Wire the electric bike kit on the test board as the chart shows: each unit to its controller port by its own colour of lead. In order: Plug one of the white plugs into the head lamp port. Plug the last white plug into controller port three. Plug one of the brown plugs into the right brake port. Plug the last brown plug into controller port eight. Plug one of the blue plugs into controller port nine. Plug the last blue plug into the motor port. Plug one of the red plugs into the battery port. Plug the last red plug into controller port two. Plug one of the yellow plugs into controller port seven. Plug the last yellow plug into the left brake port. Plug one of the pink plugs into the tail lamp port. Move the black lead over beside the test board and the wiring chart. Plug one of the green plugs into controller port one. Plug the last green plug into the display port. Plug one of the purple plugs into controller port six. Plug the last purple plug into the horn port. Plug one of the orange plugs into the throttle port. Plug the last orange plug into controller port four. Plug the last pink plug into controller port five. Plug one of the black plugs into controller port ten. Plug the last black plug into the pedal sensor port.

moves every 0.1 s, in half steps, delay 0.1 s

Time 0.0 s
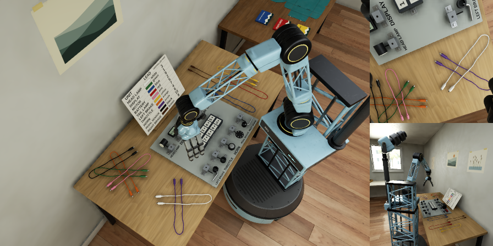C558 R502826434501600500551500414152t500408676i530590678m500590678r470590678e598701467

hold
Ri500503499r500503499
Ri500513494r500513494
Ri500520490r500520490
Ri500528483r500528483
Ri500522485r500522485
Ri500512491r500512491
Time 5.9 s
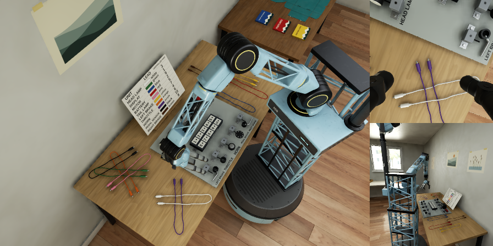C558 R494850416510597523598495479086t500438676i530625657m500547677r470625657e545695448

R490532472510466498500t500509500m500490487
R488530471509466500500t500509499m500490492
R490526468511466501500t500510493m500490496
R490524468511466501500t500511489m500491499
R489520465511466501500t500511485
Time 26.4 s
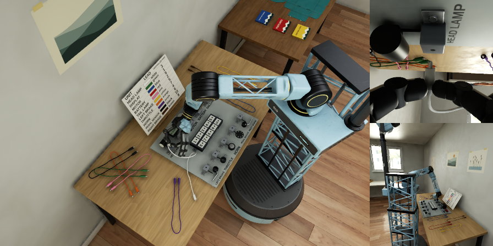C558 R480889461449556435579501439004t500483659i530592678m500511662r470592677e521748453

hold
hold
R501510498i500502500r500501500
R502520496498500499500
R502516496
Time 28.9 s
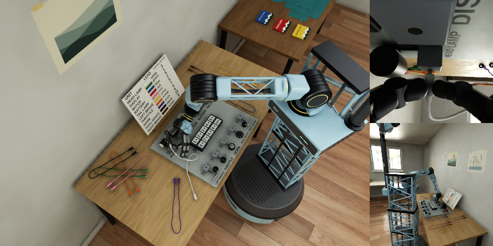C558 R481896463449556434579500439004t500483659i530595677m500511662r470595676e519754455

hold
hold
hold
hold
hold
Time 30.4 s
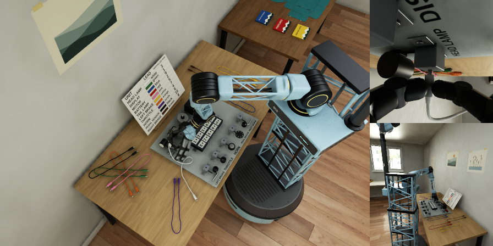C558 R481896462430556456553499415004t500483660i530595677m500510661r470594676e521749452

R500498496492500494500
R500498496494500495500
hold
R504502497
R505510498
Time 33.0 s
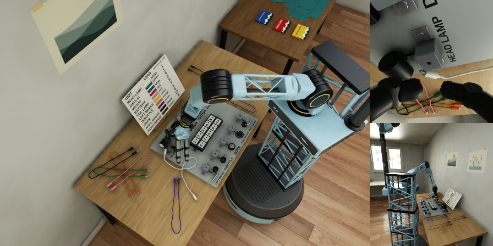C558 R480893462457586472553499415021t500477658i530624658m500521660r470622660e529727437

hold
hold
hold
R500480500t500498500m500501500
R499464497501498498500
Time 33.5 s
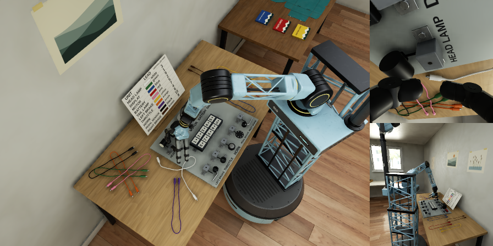C558 R480893462458586473553499415020t500477658i530624657m500521660r470624657e529727437

R494460490506490489500
R489466483509482482500m500501500e520464488
R482468479511476479500e521480464
R483478476515474476500e519504438
R482486475517472475500e519526415
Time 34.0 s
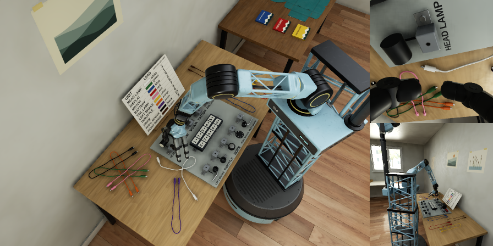C558 R478884459470592473563498422023t500476658i530624657m500522660r470624657e534719434

R481490472519470476500e520552397
R479494467523466474500e522562397
R476496460528460472500e523568404
R472500458533456472500e523582408
R471506456539454473500e525596409
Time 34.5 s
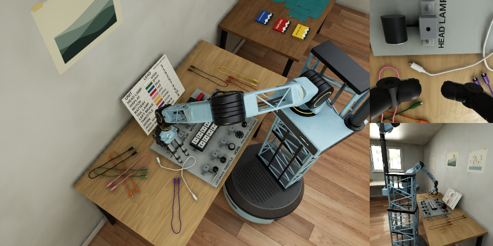C558 R473881451499599487582493444023t500476658i530625657m500522660r470624657e539731411

R476516456542452475500
R481526459543450478500
R485538465545448483500
R485544468546448486500
R489546469546448490500
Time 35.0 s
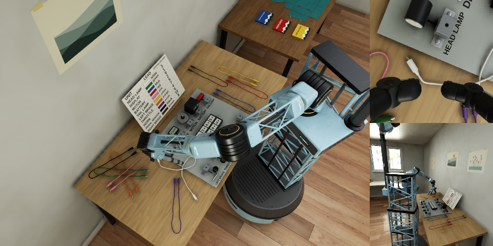C558 R467885442518594528597487482023t500476658i530625657m500522660r470624657e546757389

R491544475543452495500
R495538479537458499500
R497530485527468500500e556588457
R498520490518480500500e544570471
R500510496511490501500
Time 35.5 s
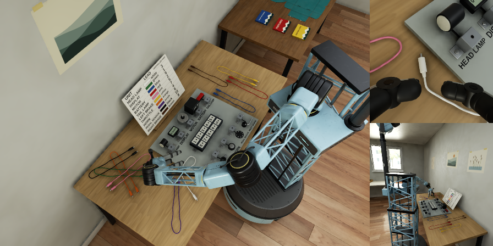C558 R464894437505578563597481516023t500476658i530624657m500522660r470624657e560784375

hold
hold
hold
R499514515
R496528529497502501500
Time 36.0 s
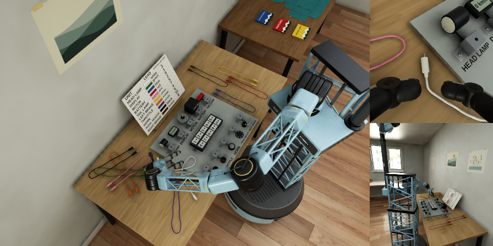C558 R464896436502575567596481519023t500476658i530625657m500522660r470624657e563789373

R493540539
R492544537498502499500
R498540526
R498532512
R500524504
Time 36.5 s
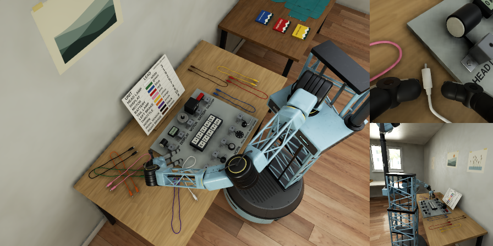C558 R462905444503575566597481517023t500476658i530624657m500522660r470624657e559795379

R500518500
R500510500
hold
hold
Rt500503501m500496500
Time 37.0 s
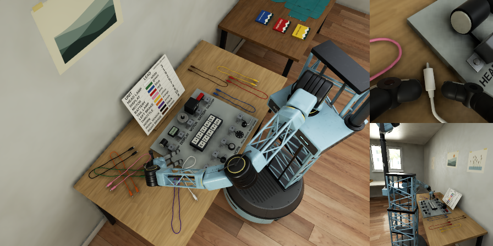C558 R462908445502576565597482518022t500477657i530624657m500522660r470625657e558797380

Rt500504501m500495500
Rm500495500
Rt500503501m500495500
Rt500503501m500495500
Rt500503501m500495500
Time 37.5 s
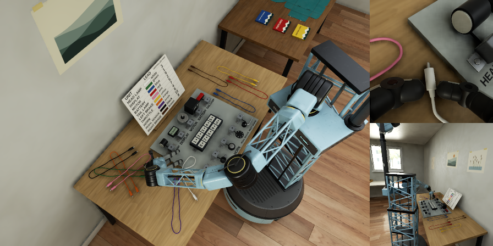C558 R462908445502576565597482518012t500480657i530624657m500516660r470625657e558797380

Rt500503501m500495500
Rt500504500m500499500
Rt500504500m500501500
Rt500502499i500499501m500494497r500499501
Rt500506496i500494505m500484491r500493506
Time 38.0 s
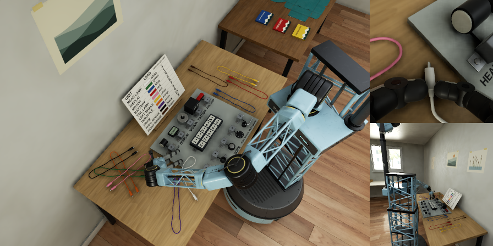C558 R462909445503576565597481518006t500484658i530624657m500513660r470625657e558797380

Rt500511493i500493506m500476485
R502498501t500513491i500492506m500475483r500493506
R500482500t500515491i500492506m500475483r500492506
R500456500i500492506m500475484r500492506
R500432500t500514491i500492505m500477486r500492506
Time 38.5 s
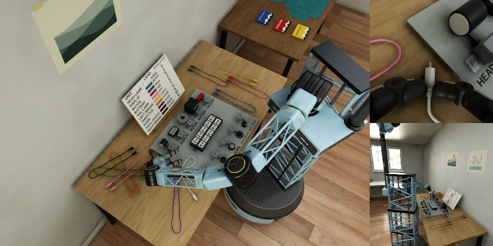C558 R462906445503576565596481518005t500483658i530614665m500511660r470617663e558796379

R500430500t500511493i500492505m500482490r500492505
R500444500t500508495i500492505m500488493r500492505
R500464500i500492505r500492505
R500482500i500492505r500492505
Ri500492504r500492505
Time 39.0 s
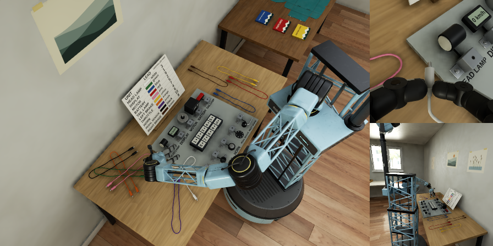C558 R462892444503576565597481518005t500483658i530602673m500511661r470606671e560786375

Ri500495502r500491504
hold
R501490503496504500500i500498501r500495502
R502474505489510499500
R503448508480520499500m500487492e473436517
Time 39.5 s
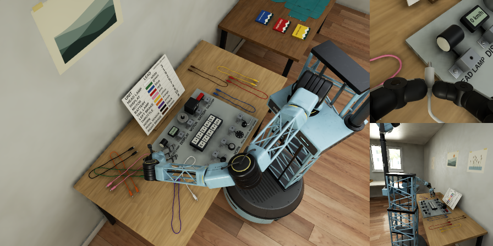C558 R462890445504577564597481516005t500483658i530595676m500511661r470595676e560785375

R505424512470528500500e471416521
R508404515462536500500t500510494m500485491e469402529
R510390519456542502500t500512493m500482489e474414529
R510384519454542505500t500513492m500480487e482438522
R510386516454542510500t500515490m500478485e482430527
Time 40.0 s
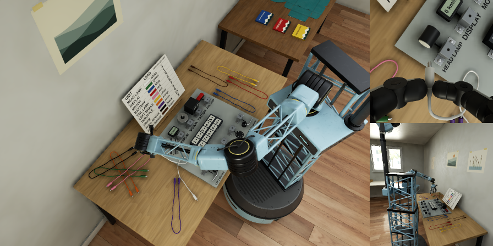C558 R465868448517593534599485492005t500483658i530595677m500511661r470594676e553764381

R513392518453540512500t500516489m500476483e479398541
R520398526454542514500t500517489m500474483e483376550
R531424536455542517500e488382553
R546482546455542522500e485410555
R549542548456542524500e470448561
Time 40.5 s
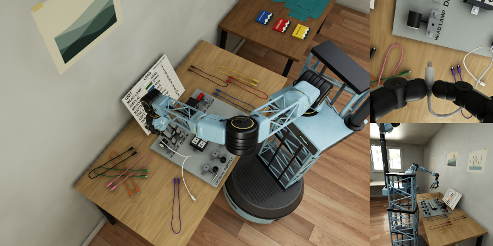C558 R471844454506599489591490460005t500483659i530595677m500511661r470594676e551738390

R537584537459542526500e460484560
R524602524463540528500e453512559
R519608515466536530500e452534554
R518604514470534532500e451550551
R518600514473534534500e453564547
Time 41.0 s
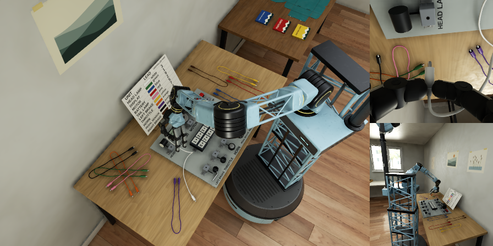C558 R478868460471587460574493433004t500483659i530594677m500511661r470594676e541735405

R518598514476532533500e455578542
R515582510482526527500t500518489m500474481
R511558508487518520500
R507532504494510512500
R504512502497504505500m500474482
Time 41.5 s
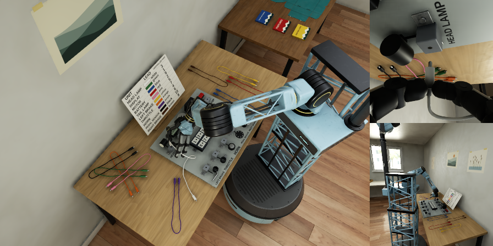C558 R481888463443570457557496418004t500483659i530595677m500511661r470594676e531752415

Rt500514491i500498501m500479486r500498501
R500500500t500511494i500496501m500484491r500496502
Rt500510494i500498501m500486491r500498501
R500506500499500506500
R504514502499500515500i500502499r500502499
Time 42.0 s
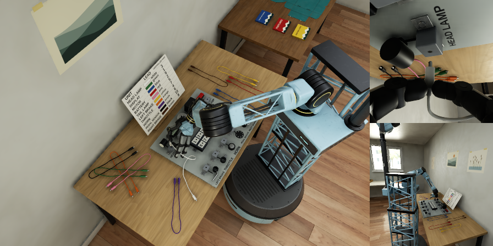C558 R481888463441568457557496418004t500483659i530592678m500511661r470592678e530754416

R505518503498500517500t500511493i500502499m500483490
R504516500497500514500t500513492m500481488r500502499
R501514498t500511494i500500499m500484491r500501500
R501514498t500510494m500485491
R502516501i500501500
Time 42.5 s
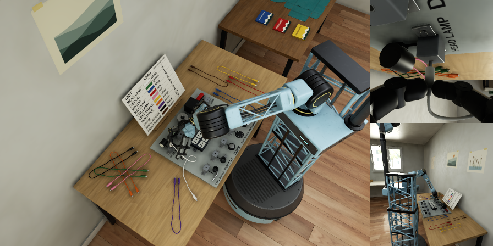C558 R482892463434561456557501418004t500483660i530593677m500511662r470594677e528761418

R502520501
R502518501500500500500t500512493i500501500m500482489
Rt500514492m500479487
Rt500515491m500477485
Rt500517489m500475483
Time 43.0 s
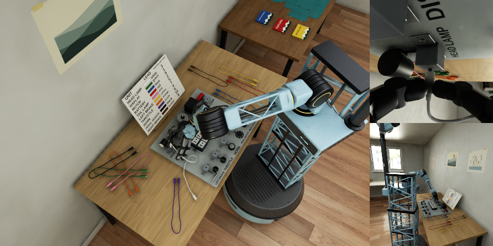C558 R482895463434560456557502418004t500483660i530594677m500511662r470594677e528764419

Rt500518488m500473481
Rt500517489i500502499m500475482r500502499
R500502500502500496500t500510493i500512494m500485489r500512494
R498500499506500488500t500500497i500523486m500501496r500519489
R494494495516500474500t500495498i500522486m500509498r500526483
R490486493523500465500t500494499i500516489m500510500r500519486
R489482492528502458500t500494500i500510492m500509501r500512490
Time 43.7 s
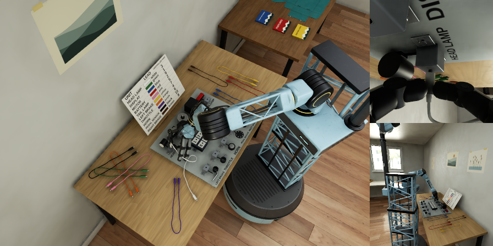C558 R481895463440568459557500418007t500483658i530613665m500513659r470613667e530760415

R489484494527502462500t500497500i500507495m500504501
R492488498517500477500t500499500m500501500r500505496
R497494501m500499500
hold
hold
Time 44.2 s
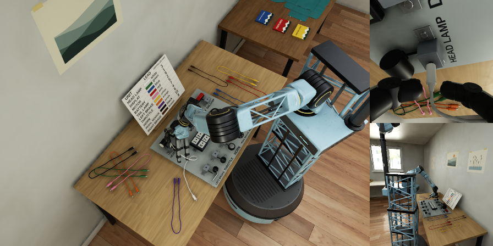C558 R480892462459586471557500418020t500477657i530625657m500521660r470622660e536748407

hold
R502500501500502500500t500502500m500498500
R504500500t500505500m500495500
hold
Rt500504500m500495500
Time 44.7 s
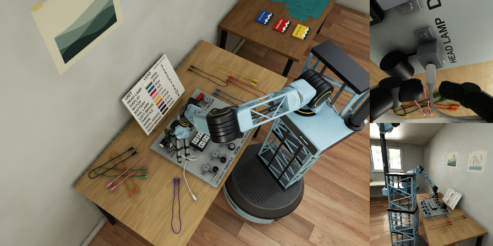C558 R480892462459587472556500417016t500479658i530625657m500518660r470623658e536748407

Rt500503500m500495500
Rt500503500m500495500
Rt500504500m500495500
Rt500504500m500495500
Rt500505497i500497503m500491495r500499500
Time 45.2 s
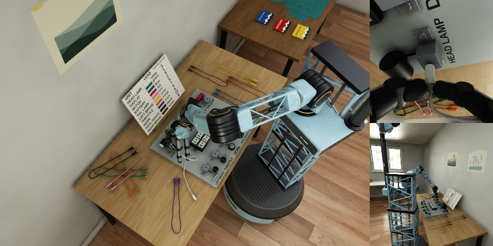C558 R481892462459587472556500417006t500483658i530625657m500512661r470623658e536748407

Rt500512493i500493506m500481488r500496503
R499504502t500517489i500493506m500474481r500493506
R499508502i500492506r500494505
R501512503i500492506r500495504
R502518501i500492506r500495503
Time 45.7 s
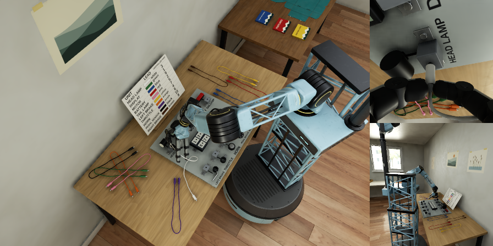C558 R480892462458587472556500417005t500484659i530617663m500512661r470615666e536748407

R502520501i500492505m500474482r500495503
R502522501i500492505r500497502
Ri500492505r500494504
Ri500492504r500494504
R501516498i500494503r500497502
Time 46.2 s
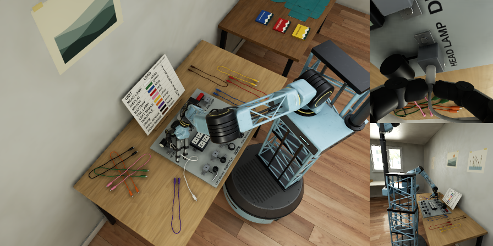C558 R481894463458586472556500417005t500484659i530605671m500512660r470608670e535749407

hold
Ri500495502
hold
R501514498m500474483r500501499
R501510498t500511492i500506497m500481488r500505496
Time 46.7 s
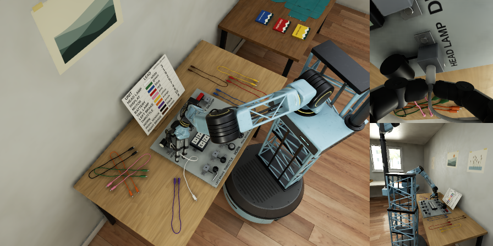C558 R481894463458586472556500417005t500484659i530596676m500512660r470605672e535749407

R501504498t500501497i500520489m500496495r500510493
Rt500495499i500522487m500507499r500514490
Rt500494500i500519486m500509500r500514489
Rt500493501i500511491m500510502r500511491
Rt500496501i500508493m500505501
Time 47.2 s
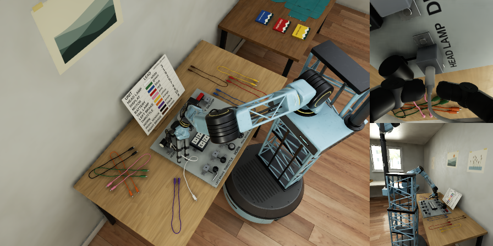C558 R481894463459587472556500417015t500480658i530619662m500518659r470620661e535749407

R501496503t500499500m500501500
R506482505t500498500m500501500
R511464508502500501500e511472492
R517438507509502500500e530454468
R519416503517506498500m500501500
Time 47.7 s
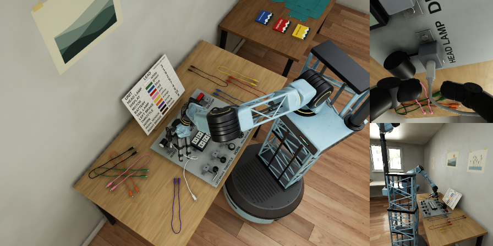C558 R483889464458587473556501417022t500476658i530625657m500521660r470624657e536746407

R514412494527510496500
R510420489537512494500
R506426485539514494500
R503436486536514496500
R501450489530514495500e569458455
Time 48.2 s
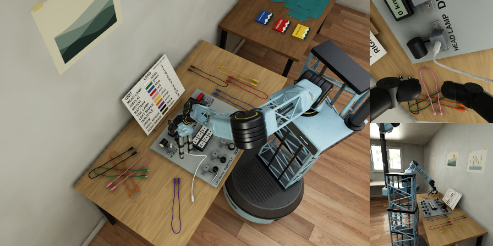C558 R486867462461592501548522415023t500476658i530625657m500522660r470624657e555727390

R502458492525514495500e556460471
R501458489525514495500e550458481
R501458489524512497500e550474474
R498466486522512496500e549504458
R500478482517514493500e544532446
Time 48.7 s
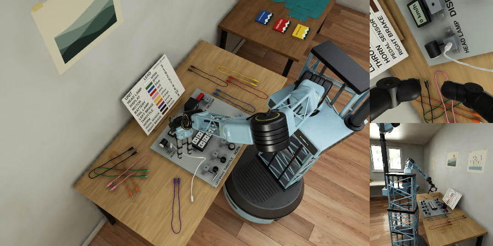C558 R486856461466590525540539417023t500476658i530625657m500522660r470624657e570717382

R503484481513516493500e545560436
R504486484511518492500
R504486484513516493500
R502486483513516493500
R506490476510520489500
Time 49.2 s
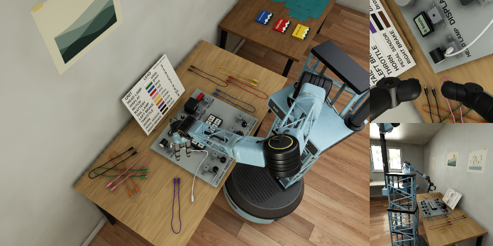C558 R487851456476589540531546417023t500476658i530625657m500522660r470624657e581730367

R512506456502534483500
R516522439495546475500
R520532427488554471500
R524536420482558470500
R527534415475558471500
